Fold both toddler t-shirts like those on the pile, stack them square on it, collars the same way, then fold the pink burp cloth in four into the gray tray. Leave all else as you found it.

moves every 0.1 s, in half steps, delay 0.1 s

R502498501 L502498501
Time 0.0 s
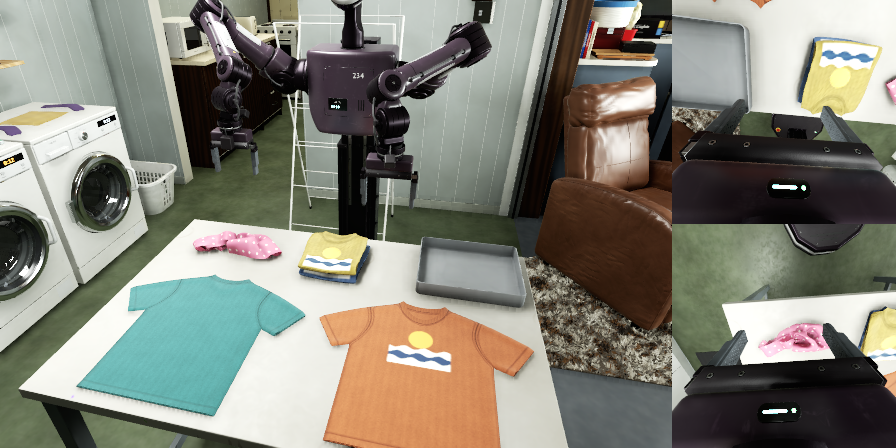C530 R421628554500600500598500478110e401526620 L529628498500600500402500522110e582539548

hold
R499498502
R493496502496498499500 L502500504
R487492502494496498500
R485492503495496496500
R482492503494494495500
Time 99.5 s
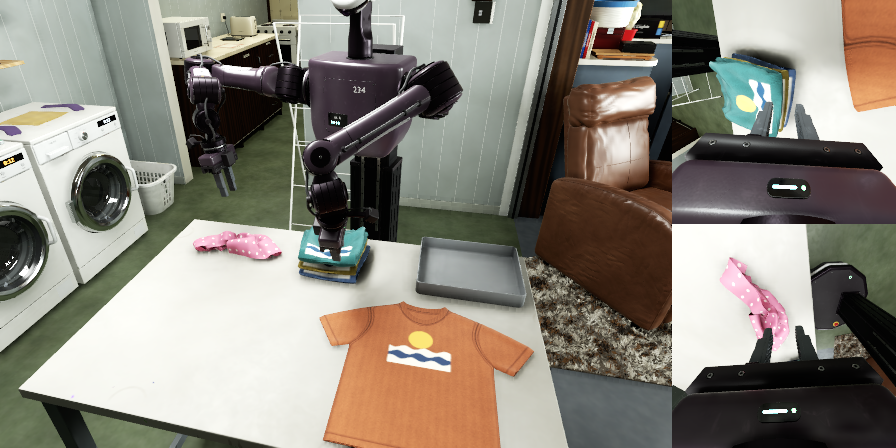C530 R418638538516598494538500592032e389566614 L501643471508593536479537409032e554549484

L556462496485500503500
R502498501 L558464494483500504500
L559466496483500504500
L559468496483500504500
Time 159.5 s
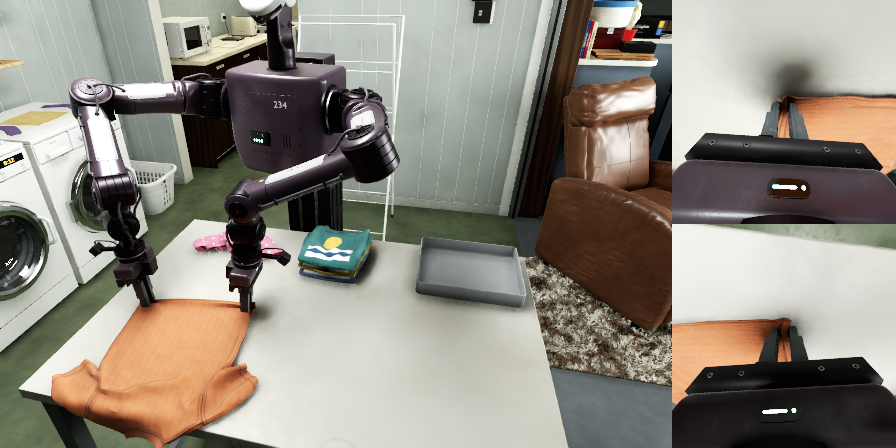C530 R378675459509599491505509599011e346565523 L440675454488599495486493401011e513572446

L503504505
hold
R502502504500500500497 L503504503502500501497
L503506503
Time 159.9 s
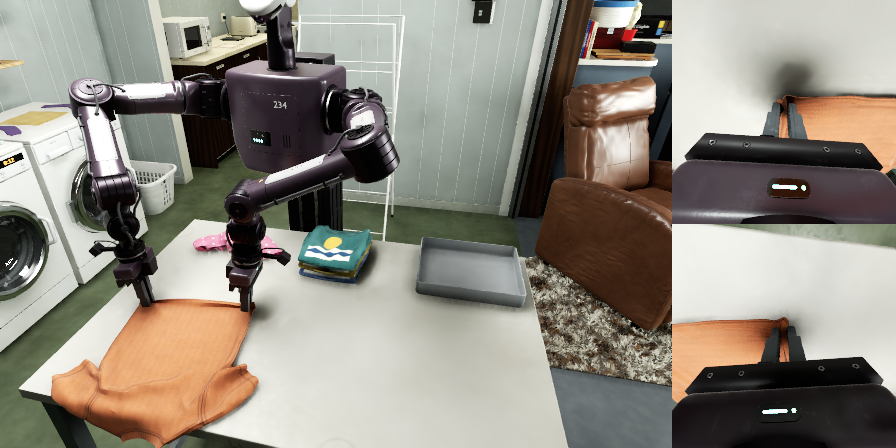C530 R379675459509599490505509599006e346565523 L440675454488599495486493401007e514572446

R502504504500500500497 L505506504501500498497
hold
hold
R500504503503500500500
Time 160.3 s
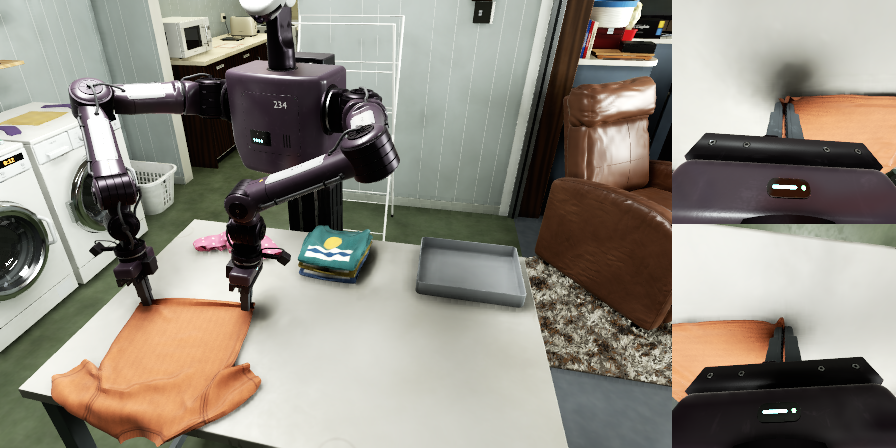C530 R379675459509599490505510599003e346565523 L440675454488599495486493401004e513572446

hold
R502504504500500500505 L502506504502500501505
R502504504500500500500
hold
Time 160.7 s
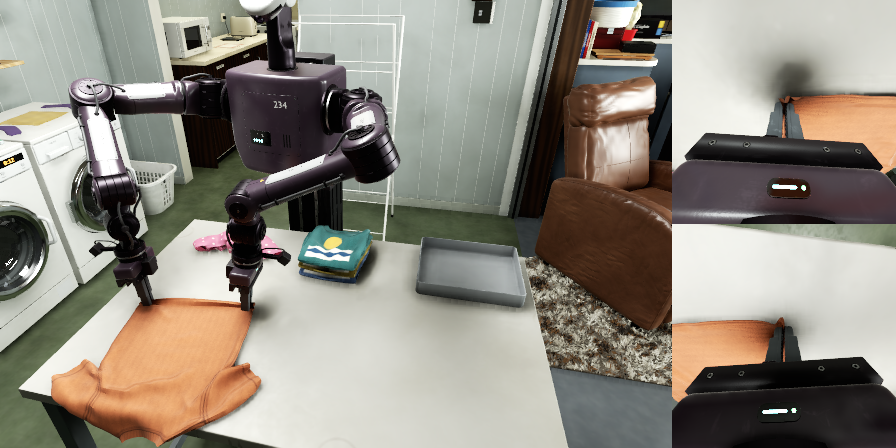C530 R379675459509599490505510599003e346565523 L440675454488599495486493401004e514572446

hold
hold
hold
hold
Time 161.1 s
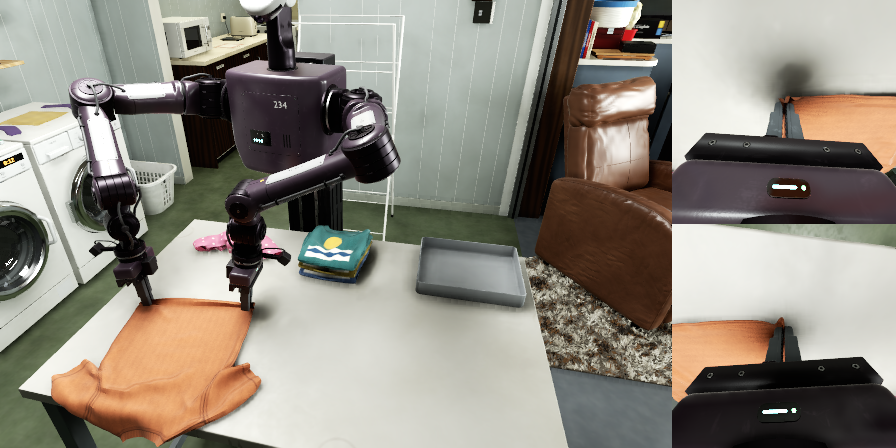C530 R379675459509599490505509599003e346565523 L440675454488599495486493401004e514572446

R503500508 L506502505501500498500
R505494512500502500500 L508496509
R507490514 L508492509500502500500
R508488515500502500500 L509490511
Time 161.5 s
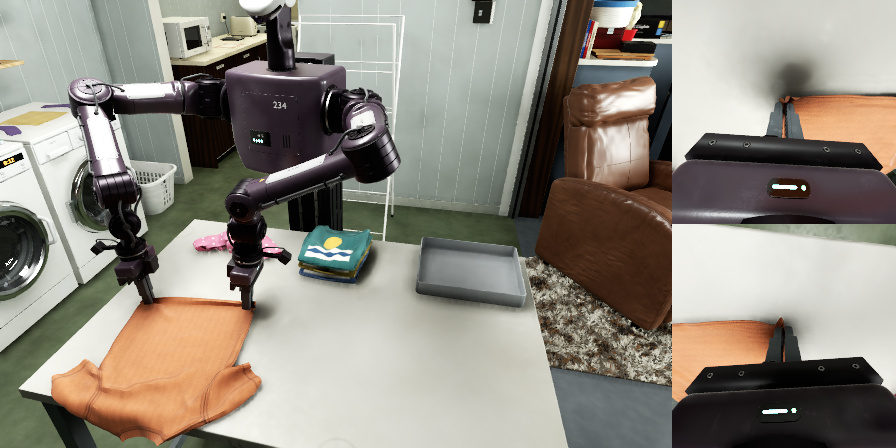C530 R379674461509599490506510599003e345565525 L441674455488599495486493401004e514572446

R510490516502502501500 L509492511500502500500
R510492516502504501500 L509494511
R510496519 L509494514500504500500
R510496522500502500500 L510494516
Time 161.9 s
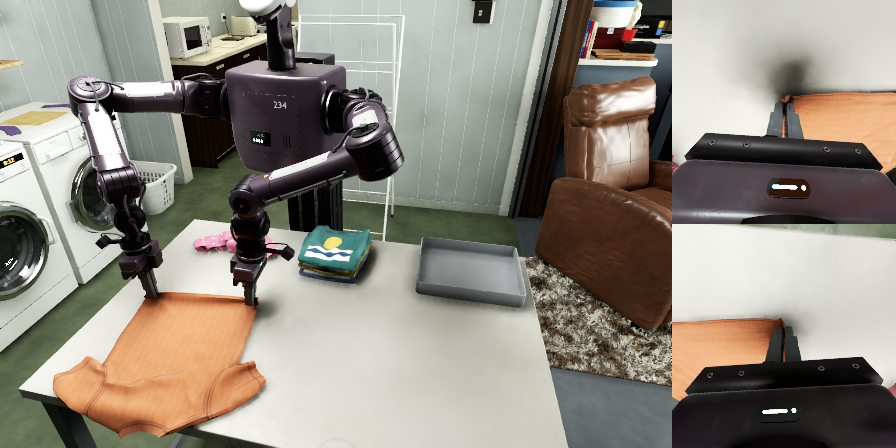C530 R381672465508599490508509599003e344564527 L443673458488599495483493402004e516571446

R512496526500504500500 L511496518500504500500
R512496529500504500500 L513498522
R514498530500504500500 L513498522500504500500
R517498533 L514498523500504500500
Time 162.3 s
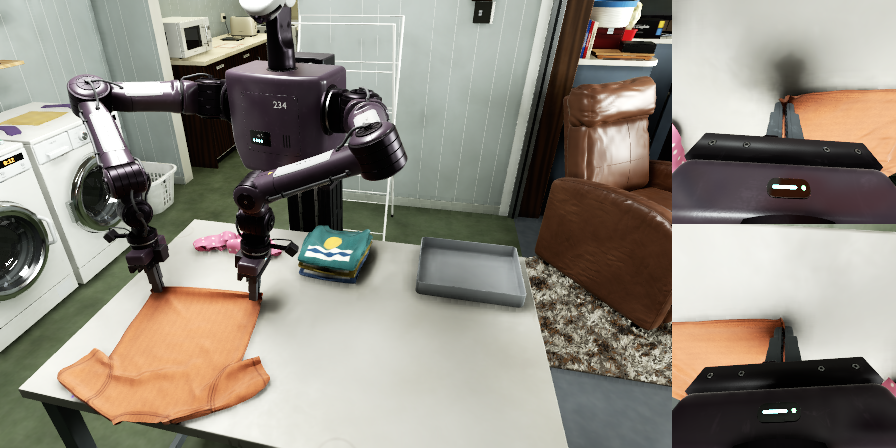C530 R383672470508599490510509599003e342564530 L445672461488599495481493402004e517571446

R517498533500504500500e489516519 L513498525500504500500
R514496533 L515498526500504500500
R514498533501504498500 L515496526500504500500
R515498532500504500500 L513498525
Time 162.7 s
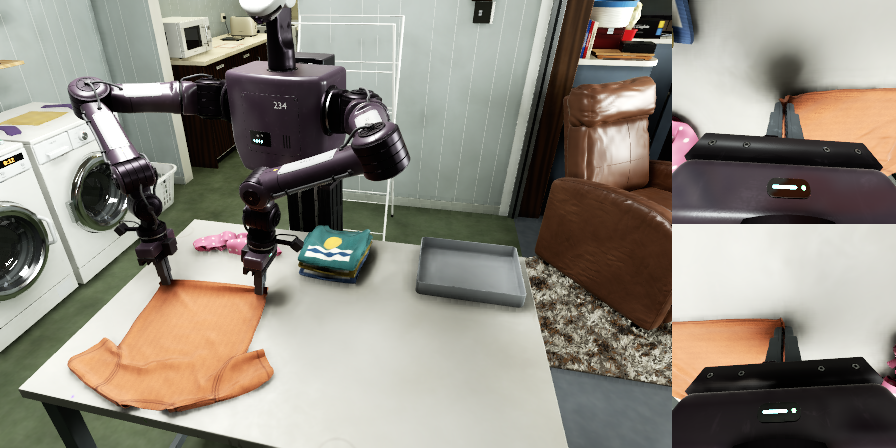C530 R386671477508599490513509599003e340567535 L448672467488599496478493403004e519571446

R514498530 L512500523501502498500
R512498529500502500500 L512500523501504498500
R509498526500504500500 L510498522
R510500525 L510500519499502502500
